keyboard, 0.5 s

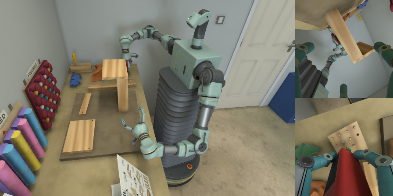R -131 739 1323, 7 100 3, -58 6 -81, 38, tips 0 -23 146, 26 15 146, -24 13 146. L -32 729 713, -37 3 93, -93 -1 -37, 128, tips 0 72 146, 62 -36 147, -62 -37 147. Base. Camera 900, 4 63 78, 100 -6 0

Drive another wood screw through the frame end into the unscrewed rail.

R> a2 r1 w1 x15
